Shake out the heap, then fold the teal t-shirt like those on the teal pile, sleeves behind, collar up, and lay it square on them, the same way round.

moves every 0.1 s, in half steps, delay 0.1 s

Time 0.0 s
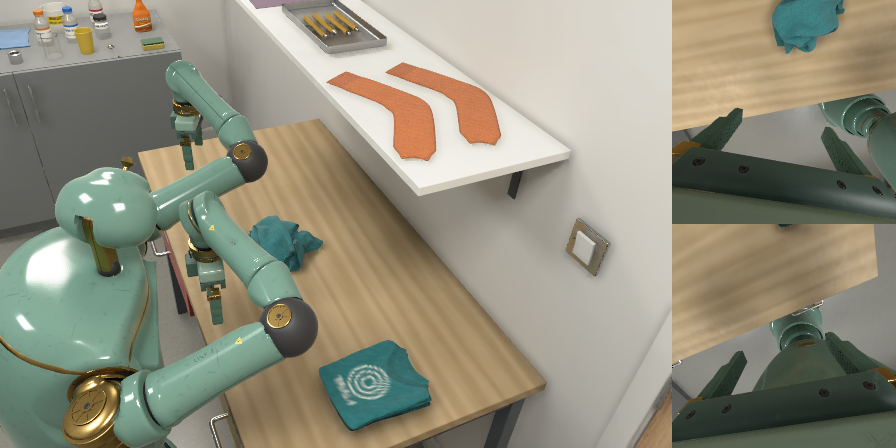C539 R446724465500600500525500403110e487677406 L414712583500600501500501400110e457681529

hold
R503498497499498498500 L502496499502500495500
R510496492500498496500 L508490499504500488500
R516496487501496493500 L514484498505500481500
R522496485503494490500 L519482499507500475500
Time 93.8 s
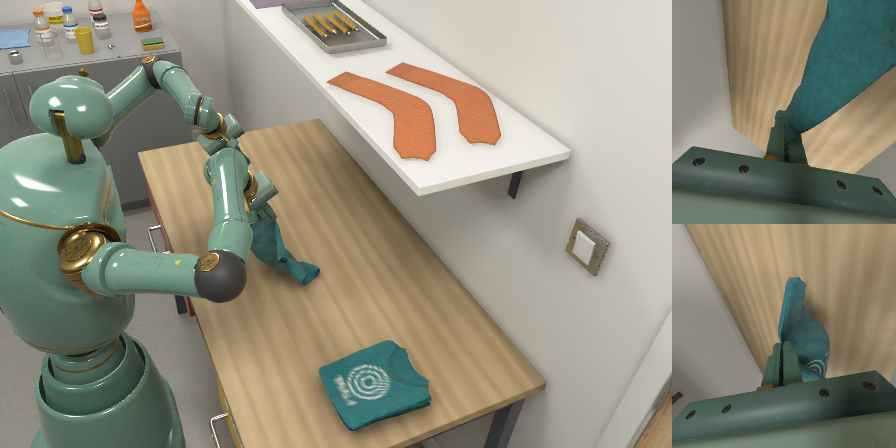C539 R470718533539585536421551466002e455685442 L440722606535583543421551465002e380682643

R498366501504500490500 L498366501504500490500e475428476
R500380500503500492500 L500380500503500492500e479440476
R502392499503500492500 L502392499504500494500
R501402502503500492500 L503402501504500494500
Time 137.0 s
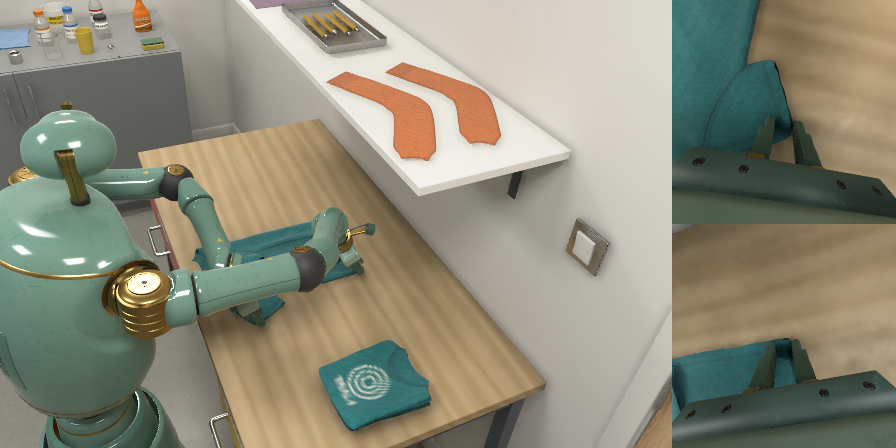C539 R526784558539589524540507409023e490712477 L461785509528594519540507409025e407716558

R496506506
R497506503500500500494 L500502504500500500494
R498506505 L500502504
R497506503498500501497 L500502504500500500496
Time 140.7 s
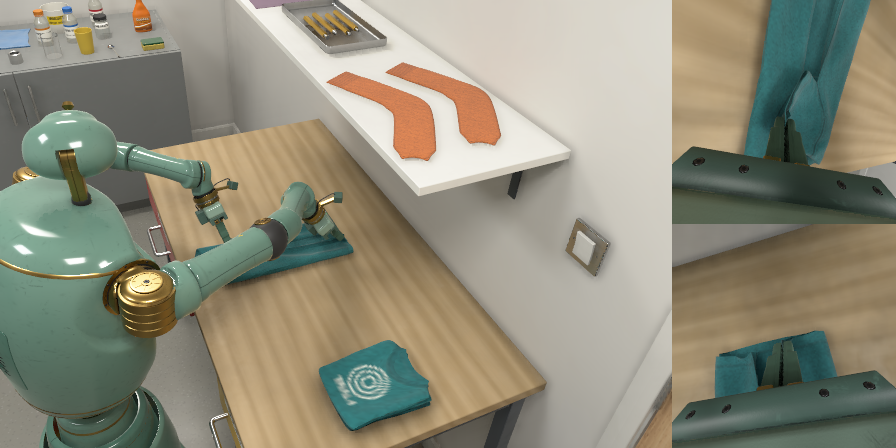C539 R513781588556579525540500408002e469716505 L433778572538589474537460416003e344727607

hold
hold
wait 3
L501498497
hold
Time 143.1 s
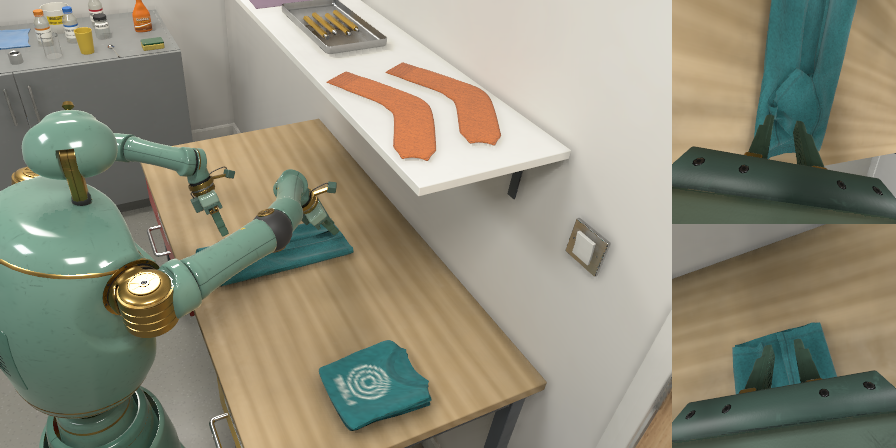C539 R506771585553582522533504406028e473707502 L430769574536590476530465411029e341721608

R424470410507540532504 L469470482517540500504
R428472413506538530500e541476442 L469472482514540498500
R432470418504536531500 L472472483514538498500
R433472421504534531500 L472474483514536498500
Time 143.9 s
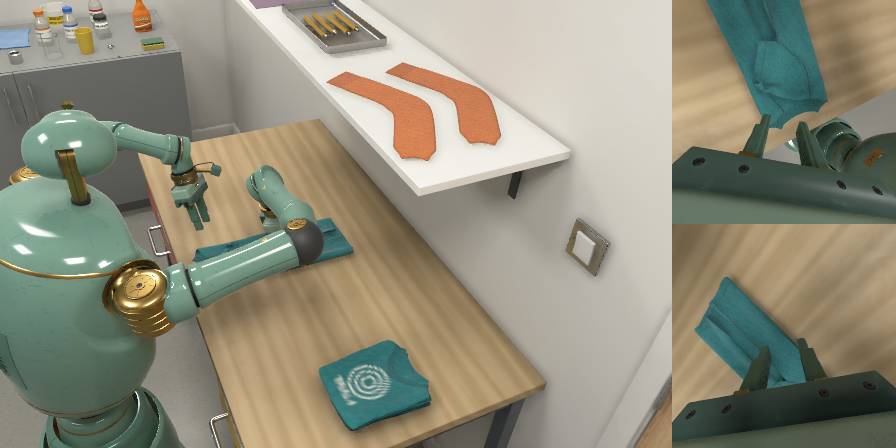C539 R477759552524596512479517404037e490695478 L418757567525595480478486404037e339713609

R444478436503528524504 L478478488511530500505
R446478442505526522500 L478478488511528500500
R450478445505526522500 L478480489511526500500
R452480446502524521500 L480482489511524500500
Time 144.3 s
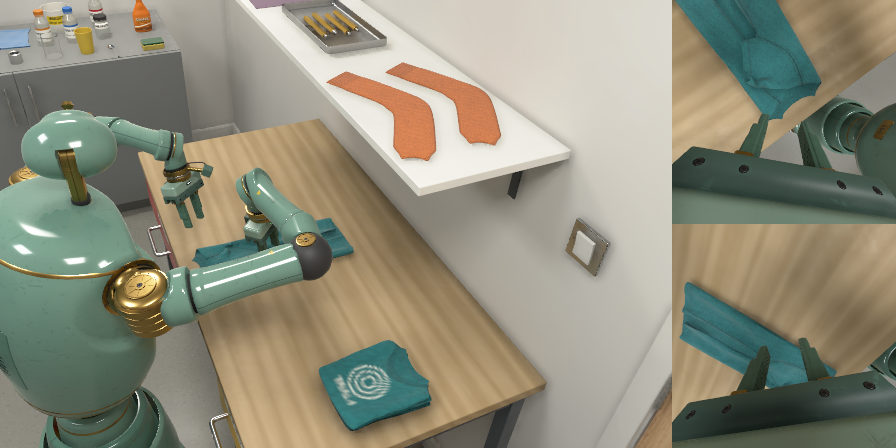C539 R466754539511599512457516411041e494696467 L413753565522596483457494410042e339710609

R455480449502524521504 L483482490508524499504
R457480453503522518500 L483482490508522499500
R459482456503520518500 L484484492508520499500
R461484458502518516500 L484486492509520501500
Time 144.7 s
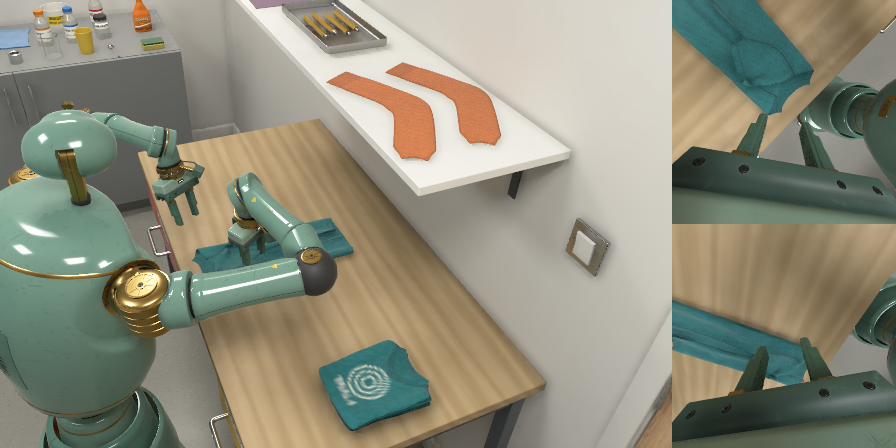C539 R456750529500599515441511420045e496698459 L409749563520597486442500418046e338707610

R467486462502518514505 L486486493507518501504
R469486465502516514500 L486488493506518500500e502498499
R474490474503512512500 L490490496506514500500
R486494486
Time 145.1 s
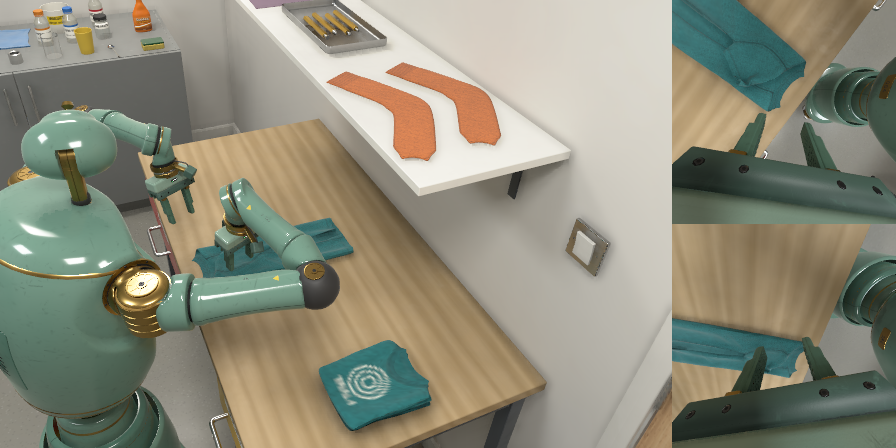C539 R449747521491598517431506428050e497700453 L406746561519598488432504427050e338705610

hold
hold
hold
B501503497
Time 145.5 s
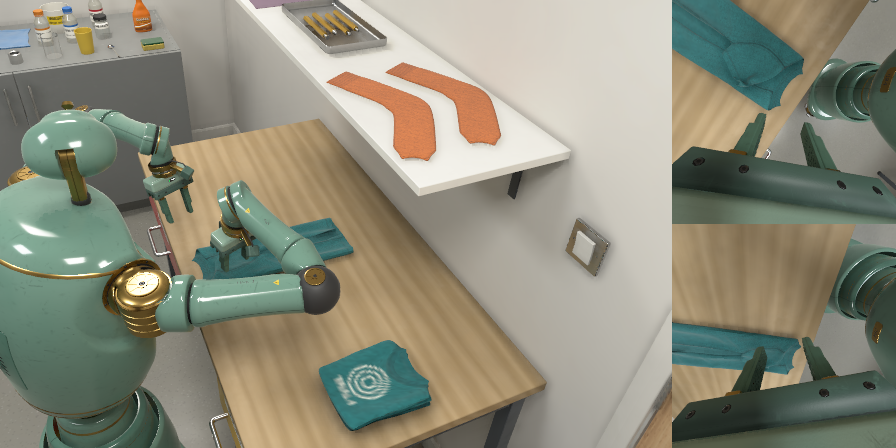C539 R447746519489598518429505430050e497701451 L406746561518598489430505429050e339705610

B503513487
B506526473
B509540459
B512550448
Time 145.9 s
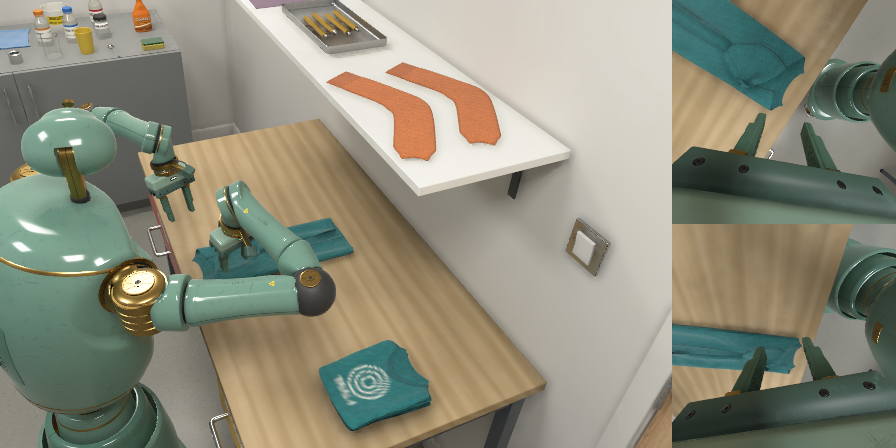C539 R447746520489598519426505433050e493701451 L407746563518598489427505432050e341705615

L498500501 B514557441
B515561437
B515561437
B513555443
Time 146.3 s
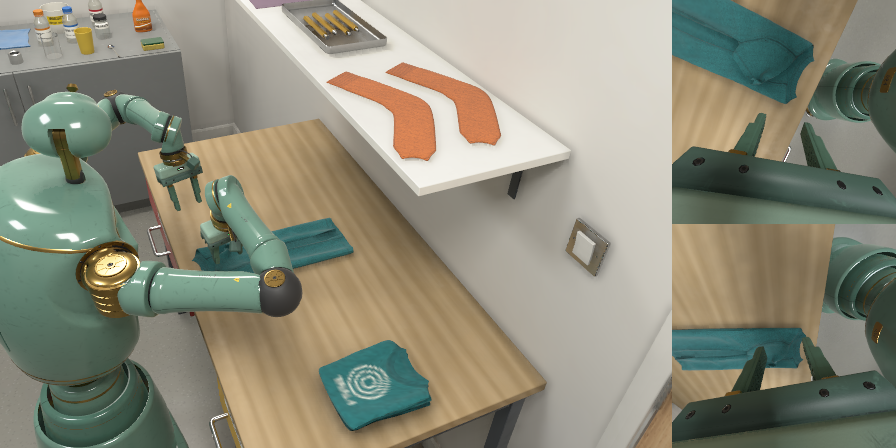C539 R442746526493598520416505446050e477701450 L409746575516598486417505445050e353705636

B511548450
B509537462
B505523476
hold
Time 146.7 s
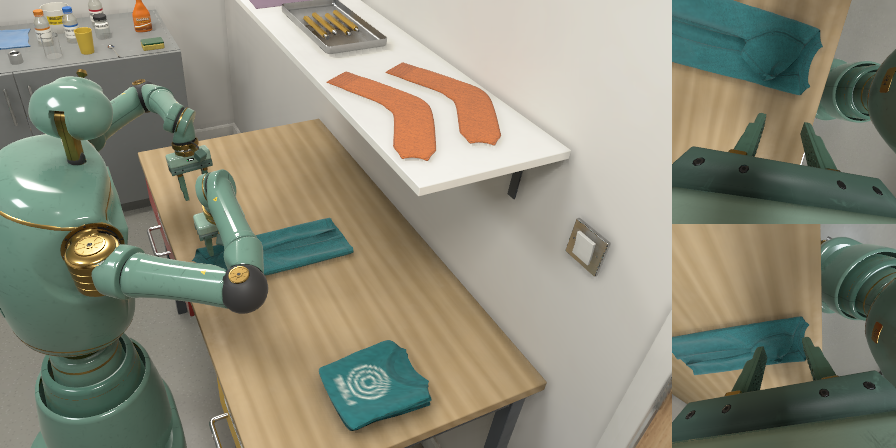C539 R438746532496598521409505458050e462701451 L413746585513598484410505457050e367705653

L500498494500500500500
hold
hold
R491516506501500502497 L499518492498500501497
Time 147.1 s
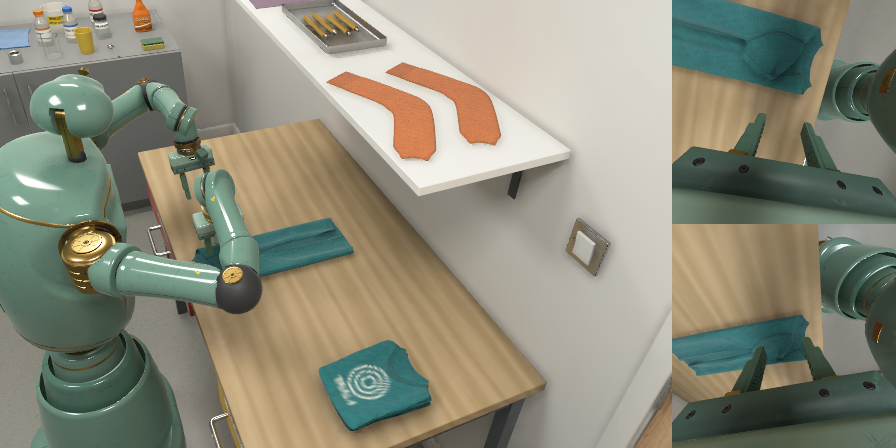C539 R438746532496598521409505460050e460701451 L414746586513598483409505459050e369705655

R481536508 L497536477499500503500
R476552510502500504500 L495552467
R473558513500500504495 L496558465499502503496
R471562514500500506500 L496562463497502503500
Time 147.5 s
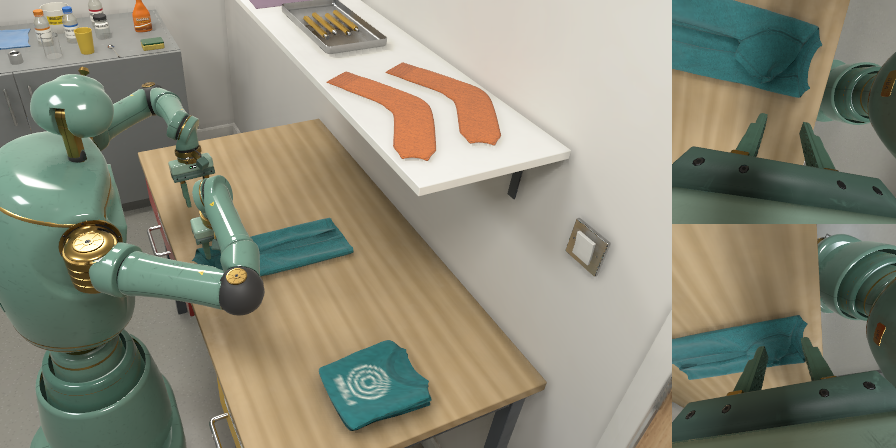C539 R435752534495598521409504460047e461705453 L414753582512598483409504459047e372709654

R471560514 L496562463497500503500
R474554511502500504500 L495554467499500503500
R478544509502500504500 L495544472
R485524506 L498524484498500501500
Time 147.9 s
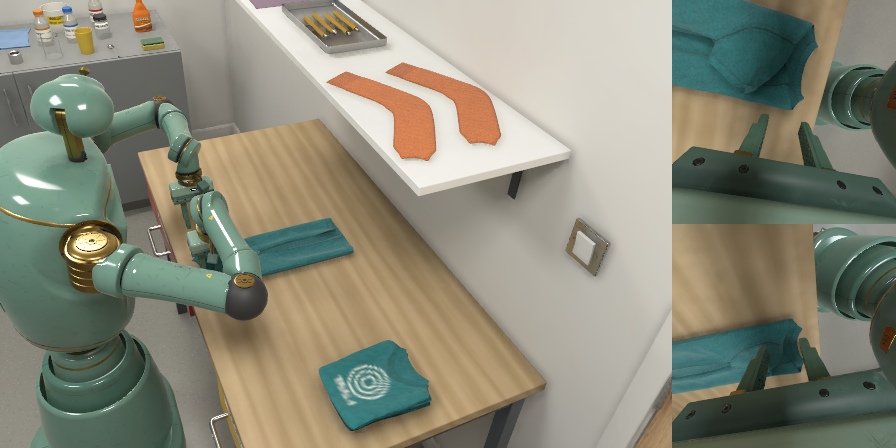C539 R430765536491597521408501460042e462713457 L413765575509598481409500459043e377718650

R494508502501500502497 L498510494498500501497
hold
hold
L500498500
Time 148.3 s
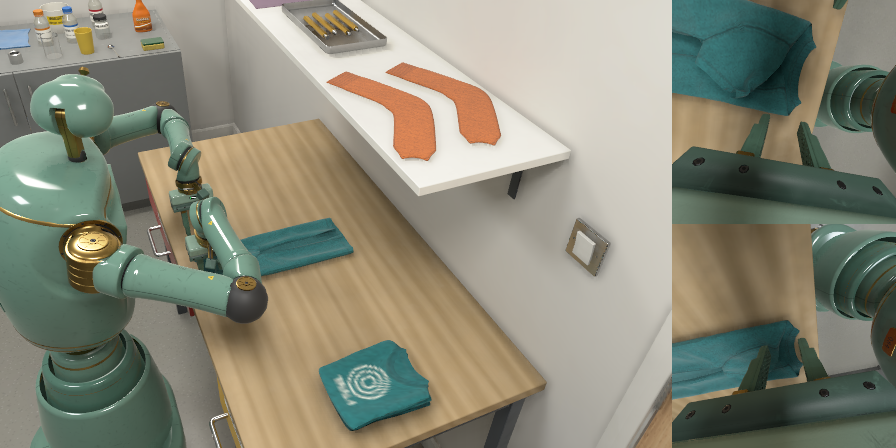C539 R428769537490597522408499460039e462716458 L413769573508598481408500460040e378721649

hold
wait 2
R494520500503502492500 L496520491504498494500
R488540503505502487500 L491542482505496487503
R484548504507504486500 L486554477507496484500
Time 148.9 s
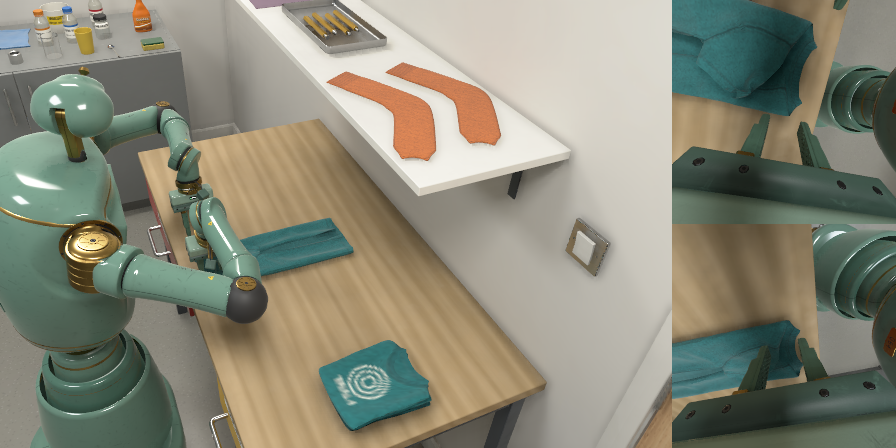C539 R428770537492597523408501460039e462717458 L413770572510598482409502459040e378722648

R486546503507504486500 L490552480505498485500e500552483
R490542502 L493546488505498491500e495546487
R494536500 L496538495e493534492
R498528501 L499530498
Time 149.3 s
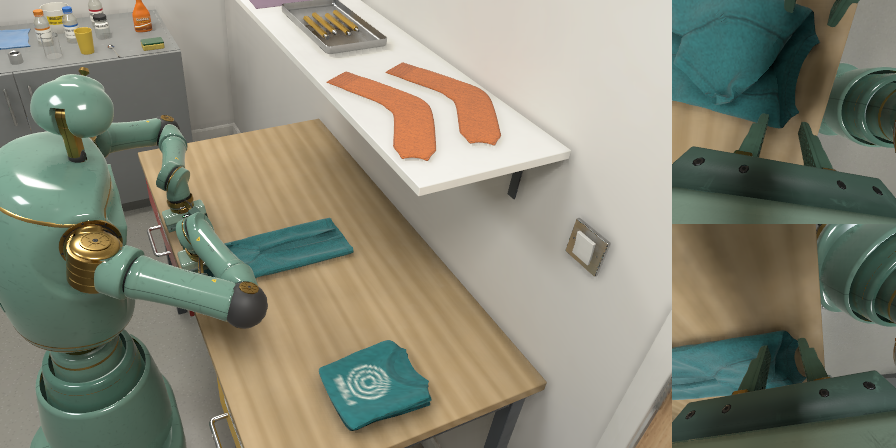C539 R425780538501596527408511462039e461723460 L410781568519597486410511458043e378731645

R500522500 L500524500
R500512500 L500512500
hold
hold
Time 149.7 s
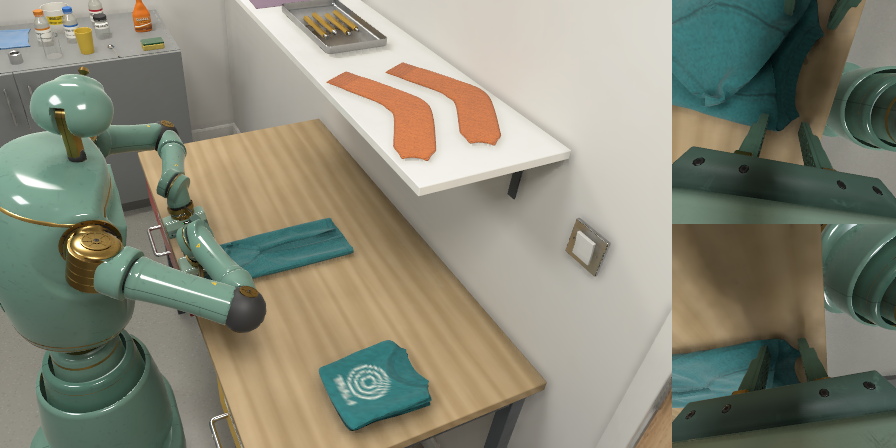C539 R425785538501596527408511462039e460725460 L411785568519597486410512457042e377734644

hold
R500504500
R500506500500500500493 L498506501499500498493
R503506501 L501506502
R505504502499500498494 L506506504501500497492
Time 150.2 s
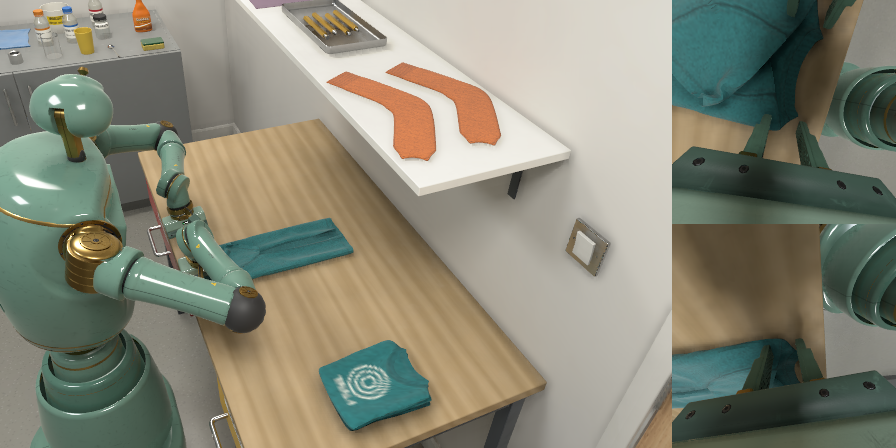C539 R425785538501596527408511462032e460725460 L410785568519597486410512457035e377735645

R508504503 L509506505
R508504503500500500492 L510504504502500499493
R508504503 L511504506
R507504501500502500494 L510504504500500500491
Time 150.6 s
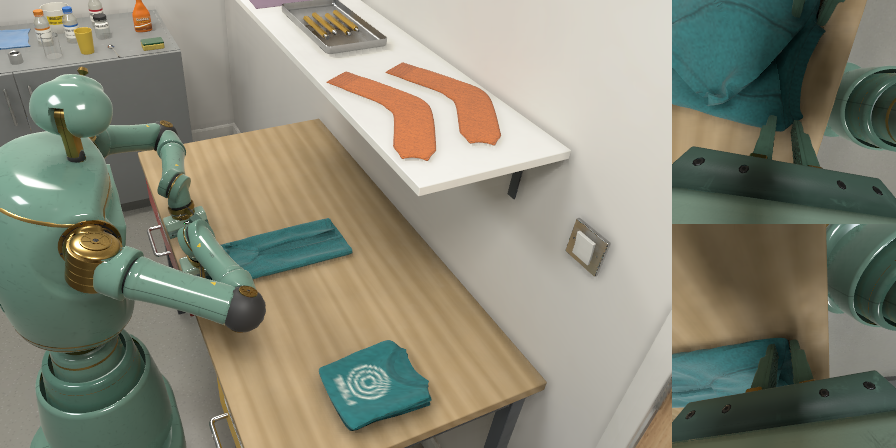C539 R426785539501596527408512462019e460725460 L411785569519597486410511458021e377735645

R508504503 L510504504
R505504502500500500495 L508502503500500500496
R505504502 L508502503
R507504501 L505504502500500500495
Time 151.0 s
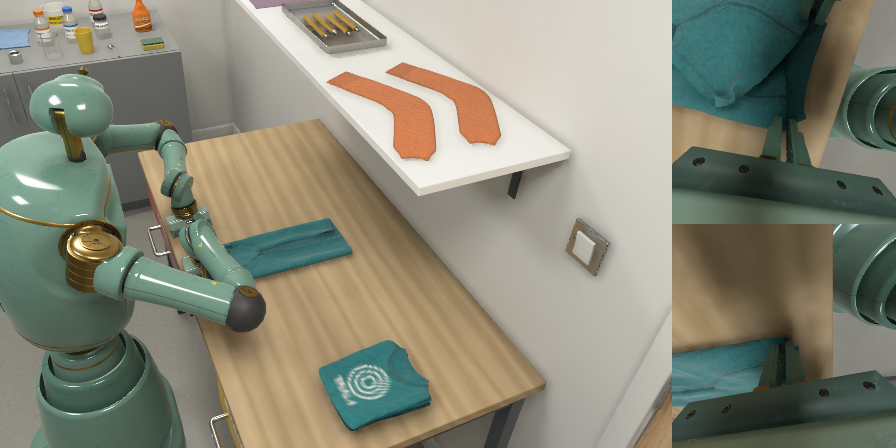C539 R427785539502596527408512462007e460725460 L413785569519597486410512458008e377734645

R508504503 L505504502
R508504503 L506504504
L505504502
hold
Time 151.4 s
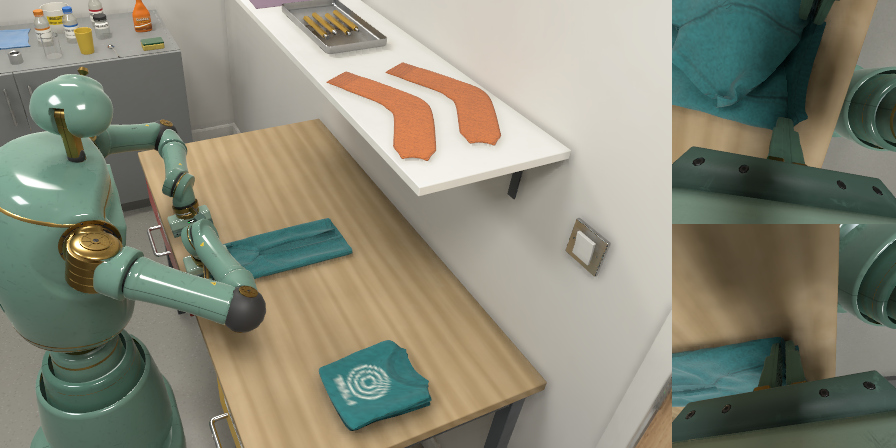C539 R429785540502596527408512462007e460725460 L414785570519597486410512458000e377734645

L503504501
hold
R502502499 L503502501
R505492502 L505492502
R510478503 L510478504
R513464505500500500495 L513462505
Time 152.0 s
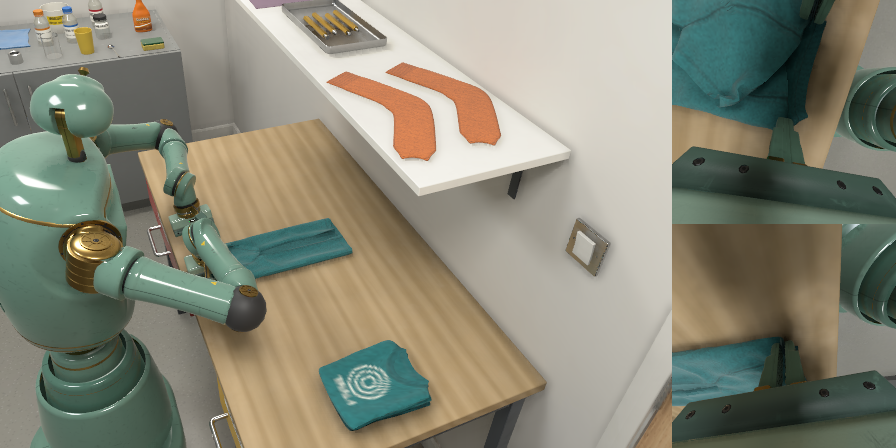C539 R429784540501596527408512462006e461724460 L415784570519597486410511458000e377734645

R513454505 L513452505
R516446508 L516446507
R518444508 L516444508
R513462505 L510462504
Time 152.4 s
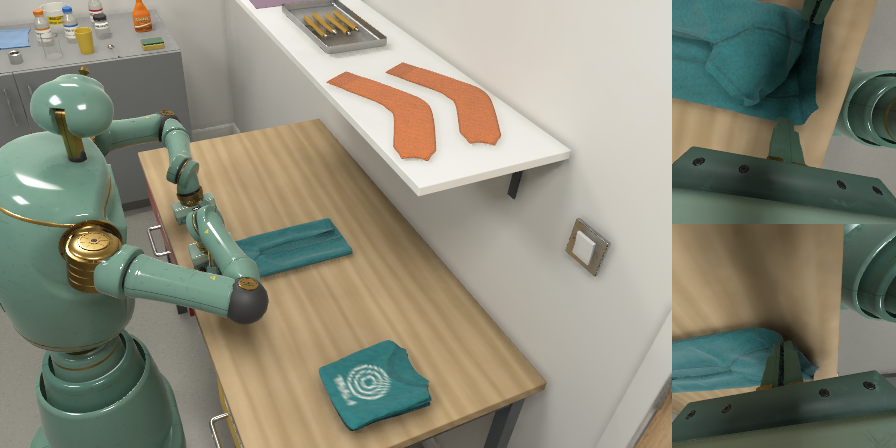C539 R433774541501596527408512463003e462719460 L418774572519597486410512457000e380727646

hold
hold
hold
R497500499
R497502499 L498500501500500500509
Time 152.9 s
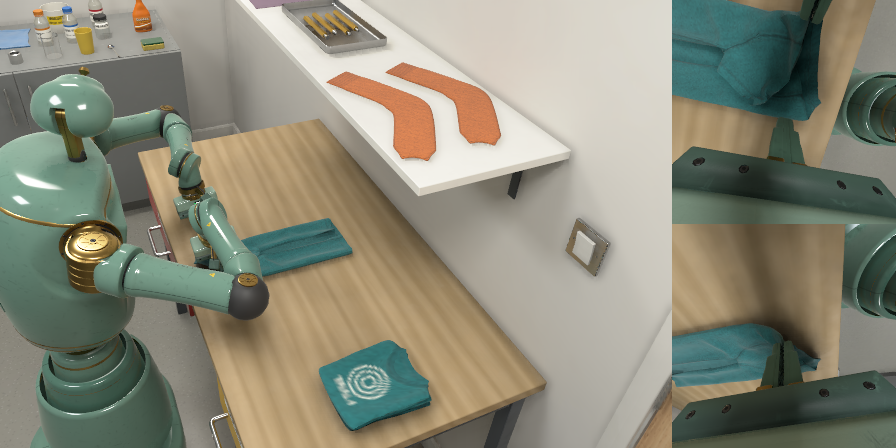C539 R434771542501596527408512462003e462716460 L419771572519597486410511457000e381723646

R492512497 L497502499
R484526493 L495504498502500499508
R478538489 L491506495
R477542490 L491506495503500501508
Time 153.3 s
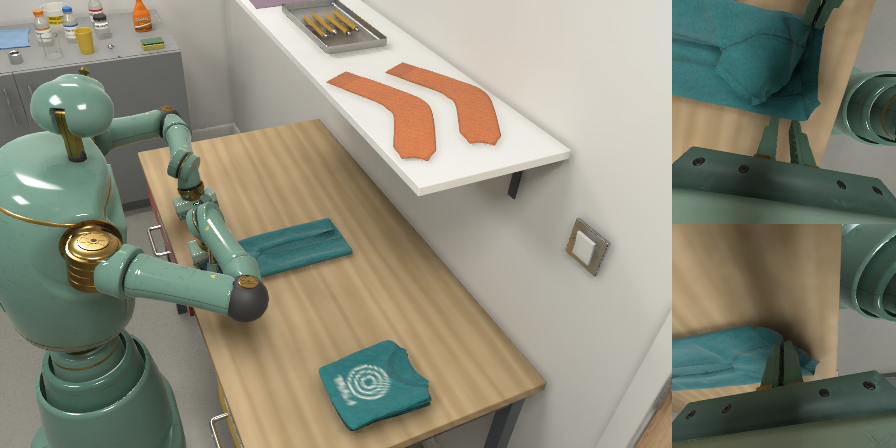C539 R432774541501596527408512463003e462718460 L418772572519597487410512458016e381723646

R477540490 L491506495503500503500
R482532492500500500515 L490506496503500503508
R489518494500500500512 L489508494
R492504497500500500515 L489508494503500501508
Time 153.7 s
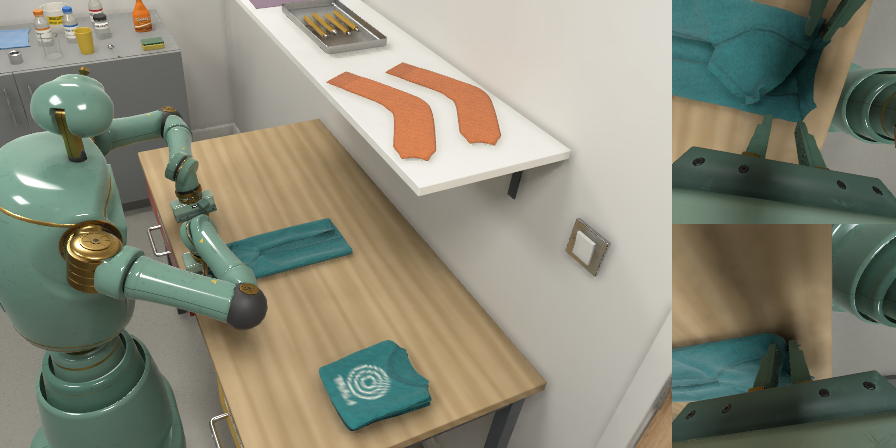C539 R428782539501596527408512463018e461723460 L416773571518598489410511458032e382723645

L489508494503500503500
R497496499500500500514 L490506496503502503508
R497484499496500500500 L490506496
R496474500490500497513 L490506496501500502508
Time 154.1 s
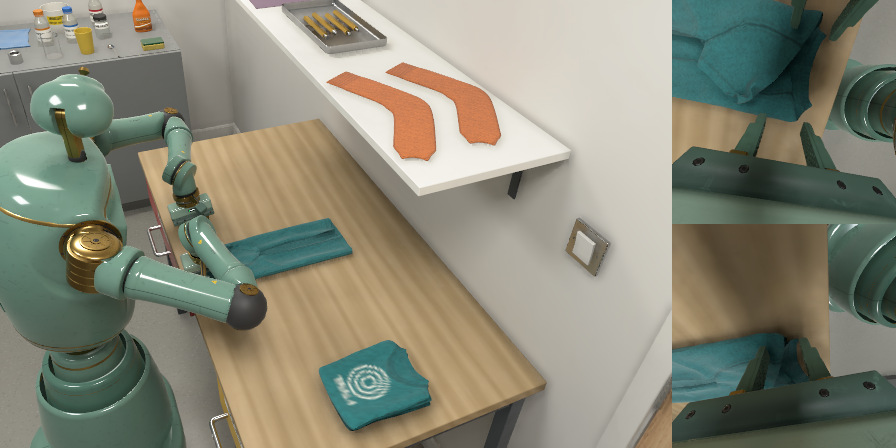C539 R427782539501596527408512463043e461723460 L414775570516598490410511459048e383723644

R496472502490500497500 L490506496
R498478501491500499500 L492504497503500501500
R497488499
R497496499
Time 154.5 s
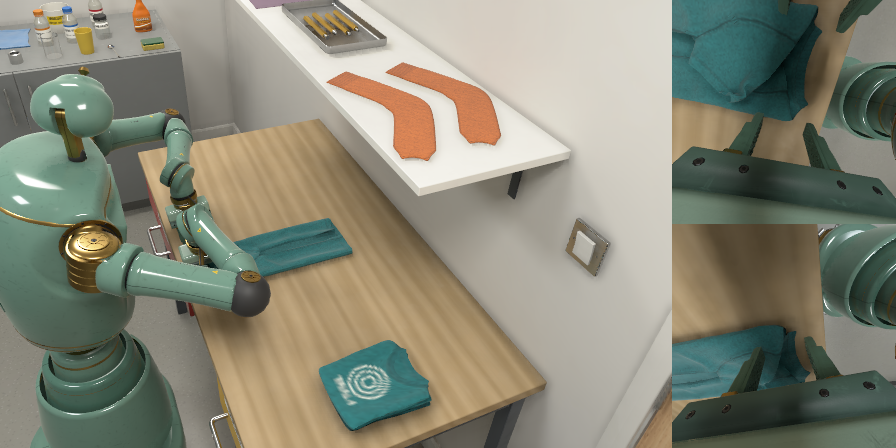C539 R426777539502598520408510462056e462719465 L413776569515598492410511459056e384724643

hold
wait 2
R507518497 L496524491
R513536495 L494544485
R509540494 L495544487
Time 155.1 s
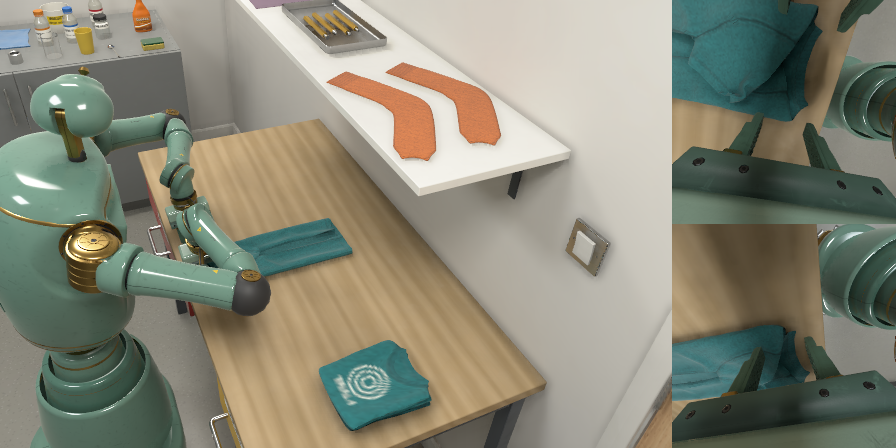C539 R427778539502598520408510462056e462719465 L412778568515598492410511459056e385725643

R503530497 L498532494
R500520500 L498522501e490526497
R500514500 L498516501
R500510500
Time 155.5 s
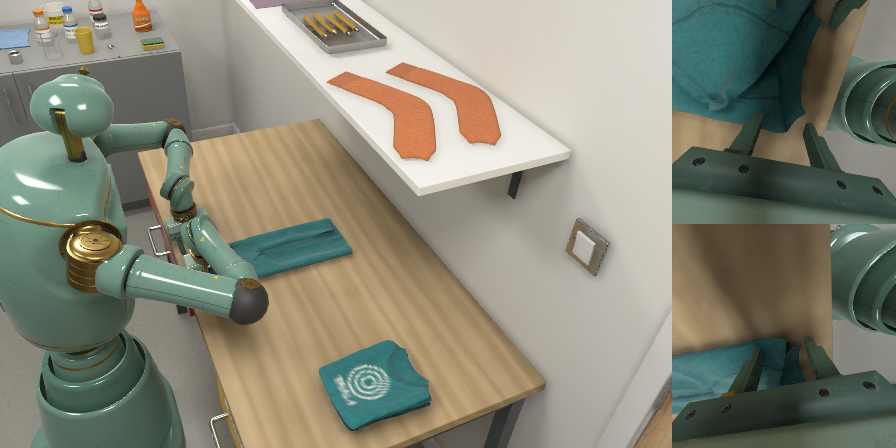C539 R428785538502598520408510462056e461723464 L412785567515598492410510459056e384731641

L500510500
hold
hold
R500508500499500498493 L501510502500500500493
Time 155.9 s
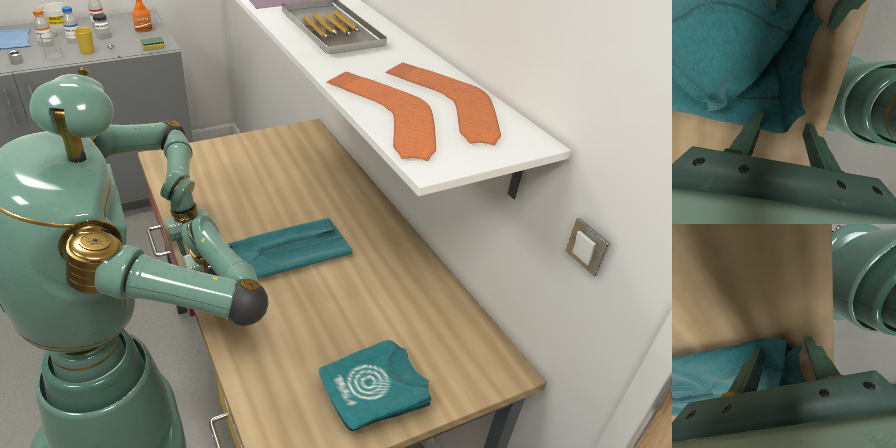C539 R428785538502598520408509462056e461723463 L412785567515599491409510459056e383732641

R503508501501500497485 L503508501499500498485
R505508502501500497500 L508508503
R510506504501500497490 L511508506503500497492
R510506504501500497490 L513508505
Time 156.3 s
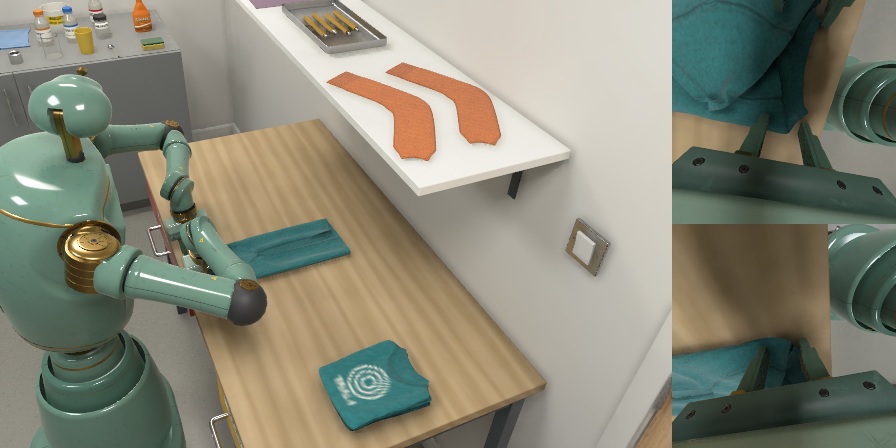C539 R427785538501598520408509461042e461724464 L411786567514599490409509459042e383732641

R508506503501500497493 L510506504501498497490
R510506503 L510506504500498496490
R508506503 L508506503
L505506502
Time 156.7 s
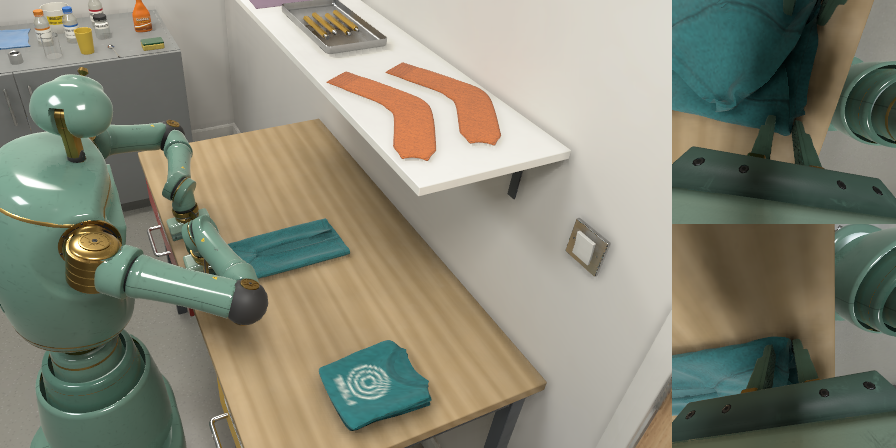C539 R429785539502598520408510461026e461723464 L412786567515599491410509458025e383732641

hold
hold
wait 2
R505506502500502500493 L505506502502500499494
hold
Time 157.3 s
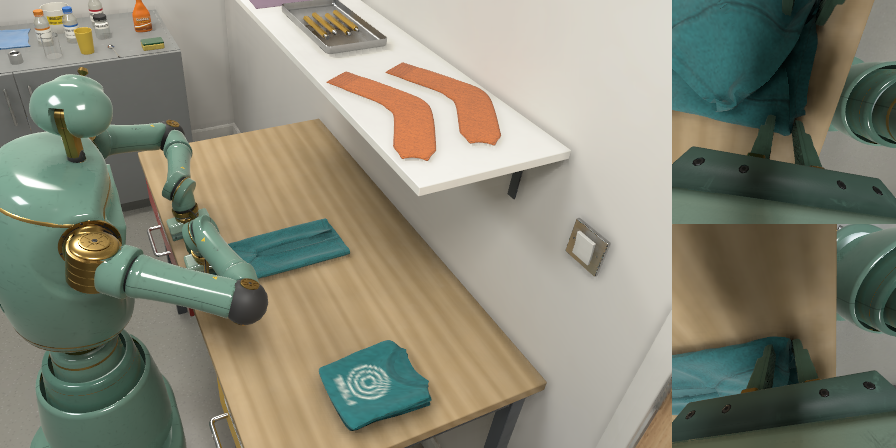C539 R429785539502598520408510461026e461723464 L413786567515598491410510458025e383732641

R504506500500500500500
hold
R502506499500500500494 L503506501500500500493
hold
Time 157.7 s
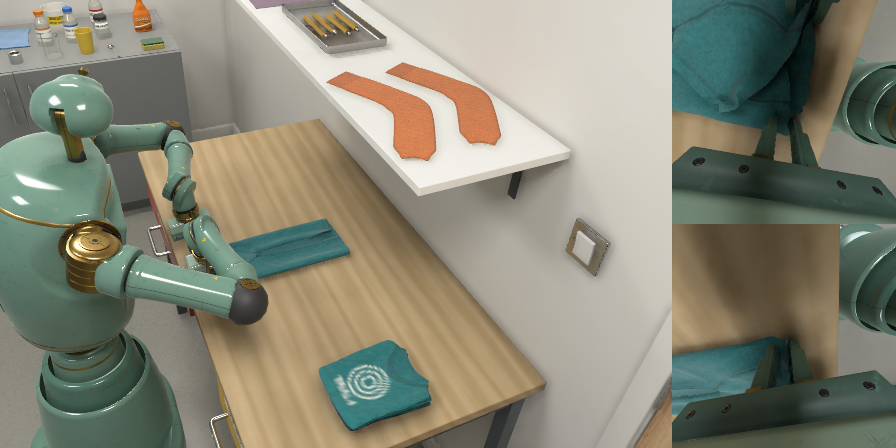C539 R430785539503598520408511461014e462723464 L413786568516598492410511459013e384732641

hold
hold
R502506499498500501495 L500506500498500501495
hold
hold
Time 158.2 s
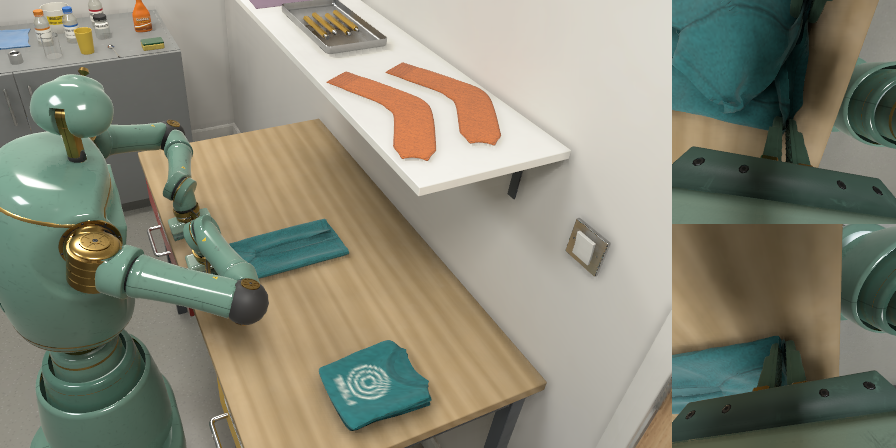C539 R430785539503598520408511461008e462723464 L414786568516598491410511459007e383732641

L500506500
hold
hold
R500506500
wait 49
R504492500 L503494503
R508478503 L509480505
R513464505500500500495 L514464507500500500495
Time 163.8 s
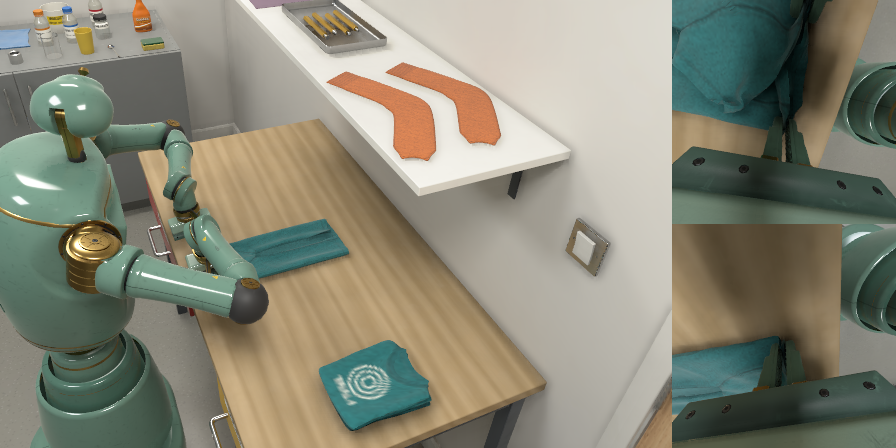C539 R430785539503598520408510461008e462723464 L414785568515598491410510459006e383732642

R513454505 L515452509
R515444505 L515444509
R516442507 L517442510
R509462505 L511460506
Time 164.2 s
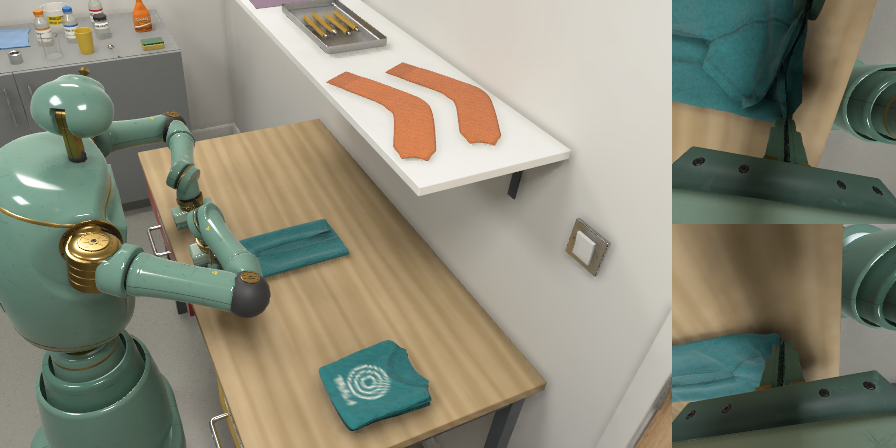C539 R433775540503598520408510461005e463717464 L417776570516598491410511459003e385724643

R503486501
R500498500
hold
hold
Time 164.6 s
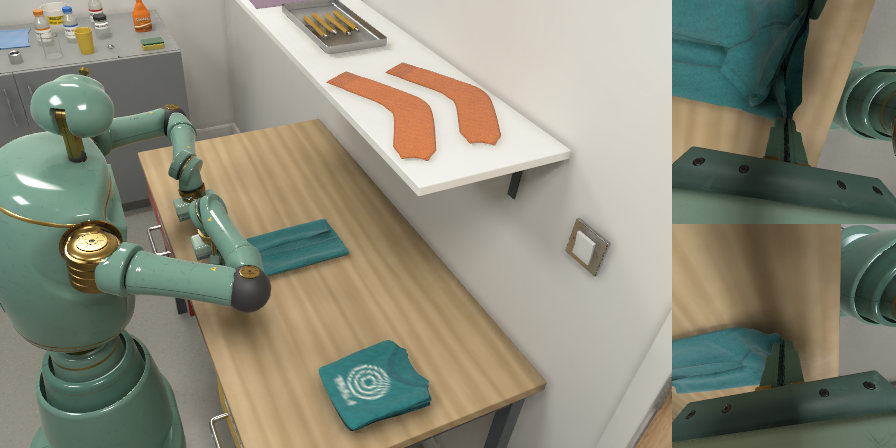C539 R434770541502598520408510461005e463714464 L418771570515598491410510458003e386720643

hold
L500500500
R505492502 L506490504
R516476508503500501500 L518474508
R529458514504500500500 L529458514497500499500
R539444516505500502500 L540444518495500498500
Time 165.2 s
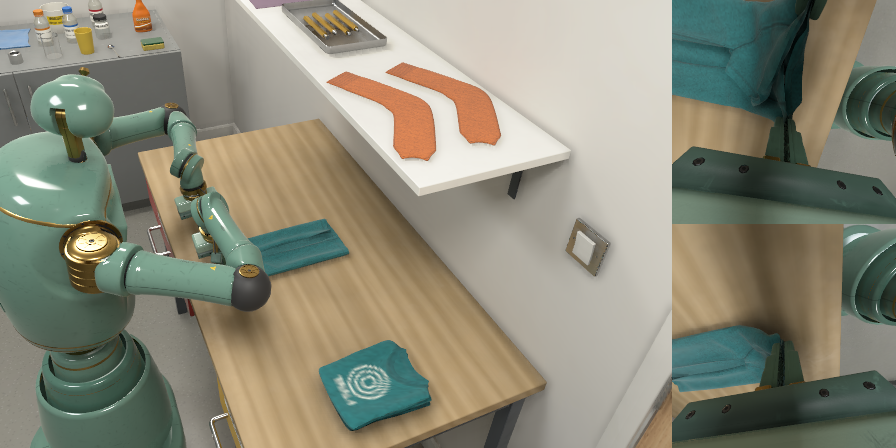C539 R436768542502598520408510462005e463713463 L420769571515598491410510458003e386718644

R548440522 L548438523
R554444526502500499500 L554444526498500496500
R559450528503500497500 L558450526e507480495
R558452526 L559452528
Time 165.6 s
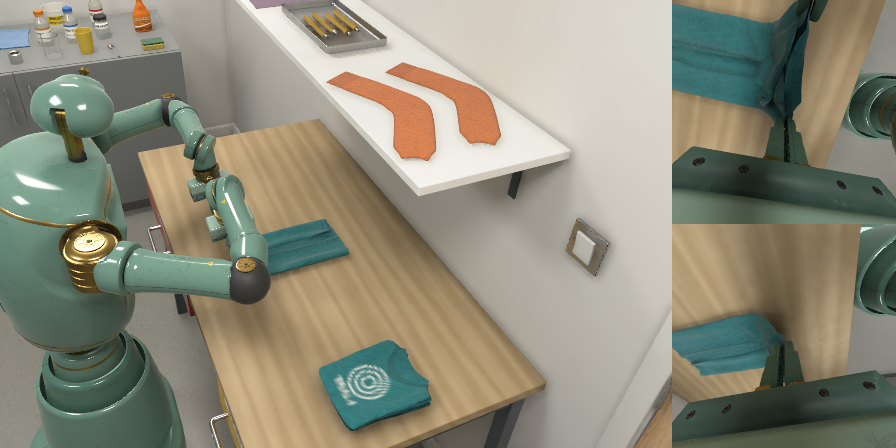C539 R445757546501597523408510462005e463706463 L430757576517598489410510458003e386711645

R561458527501502497500 L563460528503500497500
R567472531502502495500 L569472532502498495500
R574482534 L573480535502498495500
R574484534502500495500 L575484536501500493500
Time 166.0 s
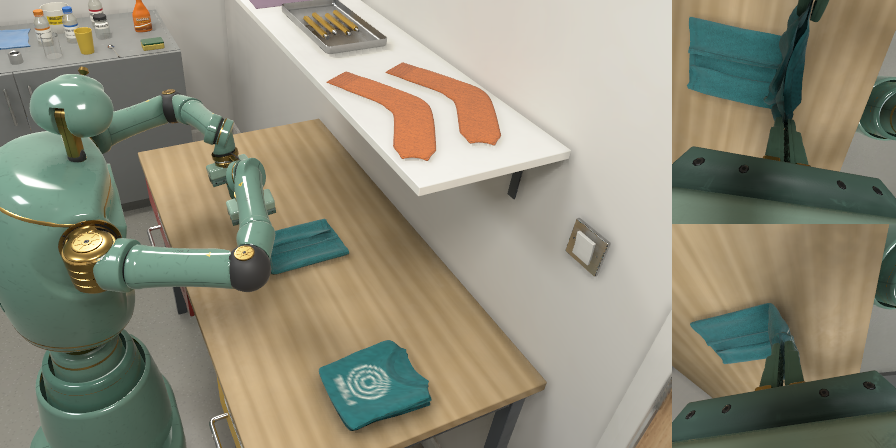C539 R459748552503597524408512462005e463701466 L443749582518598489410512458003e388708643

R574492533503502492500 L575492536503500492500
R572504533504502490500 L574506534505498491500
R574514534504502490500 L575514536504496490500
R574518534504502490500 L575518536504496490500
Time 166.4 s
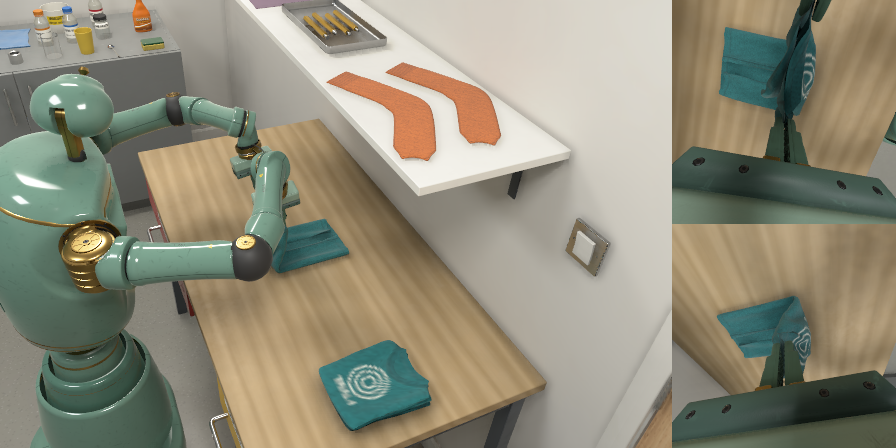C539 R474747559507596525408516463005e463700472 L459748589522597491411516458003e392709639

R572526533504502490500 L573526535504498490500
R563538528505502491500 L567538531504498490500
R558546526505502491500 L561546527504498490500
R558550526503502492500 L558550526504498490500
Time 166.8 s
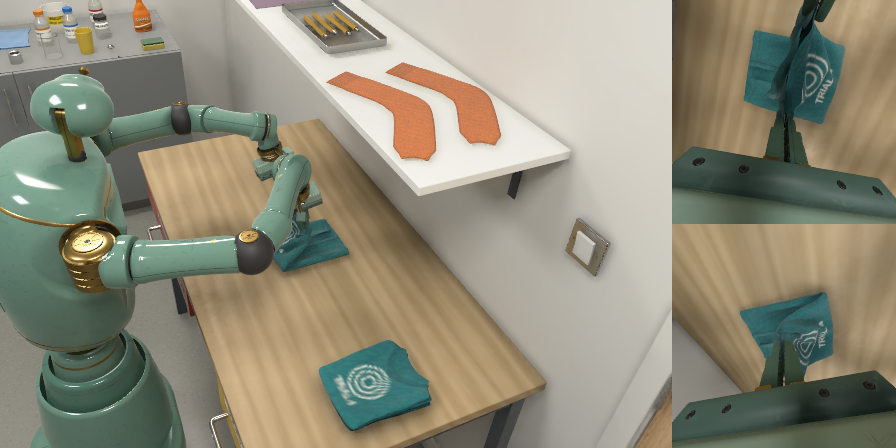C539 R489752565513595528409522465005e463703479 L474753596527596493412522457003e397714633

R553548524503502492500 L553548524505498491500
R542548519503502492500 L543548521505498491500
R532544515505502491500 L534544514503498492500
R525540514503502492500 L529540512503498492500
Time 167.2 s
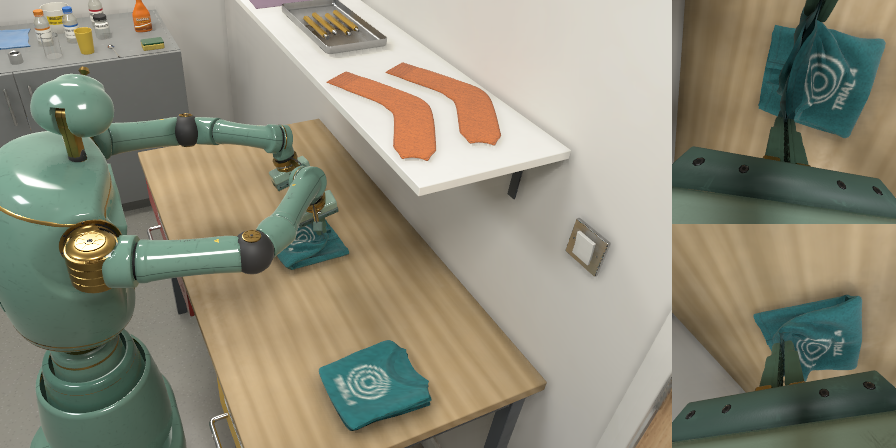C539 R500762570517594529410527466005e463709486 L485763601532595496414527457003e400720628

R522534511502502495500 L524534512503500492500
R518528508502502495500 L519528510
R512520504 L513520505
R505508502 L506508500501498497500
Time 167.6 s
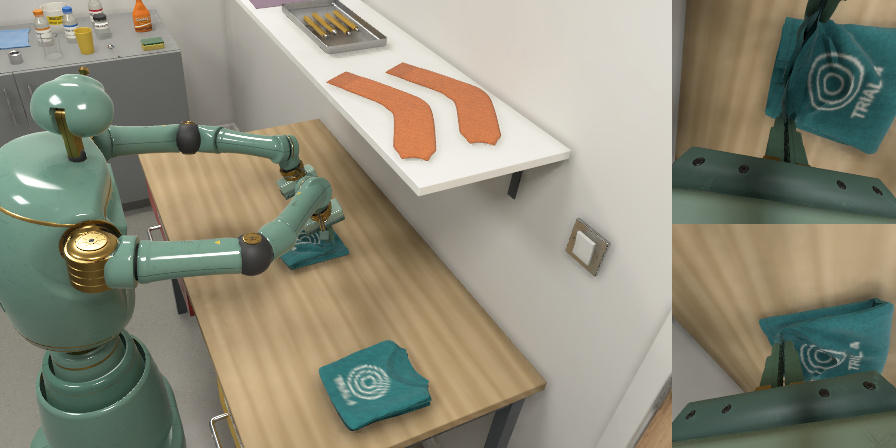C539 R505770572521593531410530468005e461714490 L491771603535593497415531457003e401723624

hold
hold
hold
R508514503502500495500 L506514504503500497500
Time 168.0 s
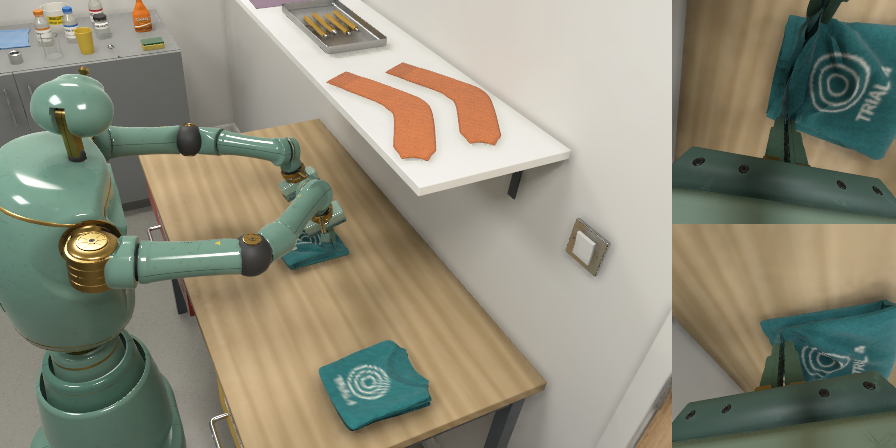C539 R506771572521593531410531468005e461715490 L492772604536593498416532456003e402724623

R516526508503500492500 L514528507503500492500
R519532510503502492500 L516534508503498492500
R518526508503502492500 L515528509503498492500
R515522505504502494500 L510522509
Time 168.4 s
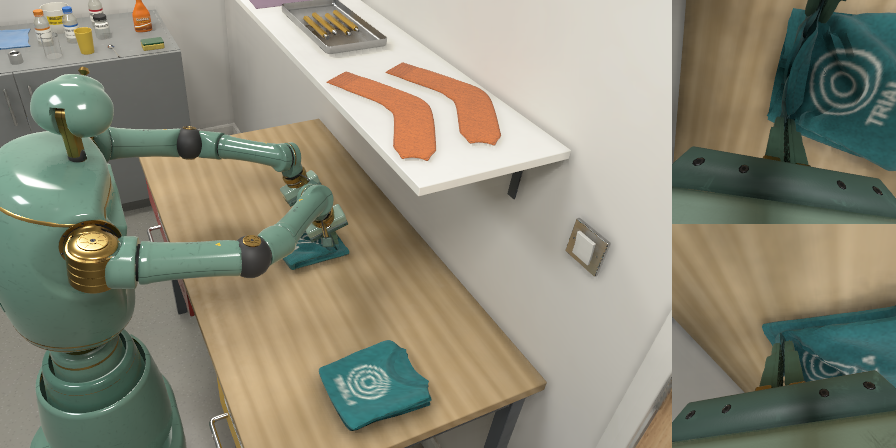C539 R508776574525591532412535469005e461718492 L494777605539592499417535457003e402726622

R512516504502502495515 L509518507502500495514
R512508504501502497510 L511508506501498497511
R513498505500500500510 L511498506501500497514
R513490505 L511488506
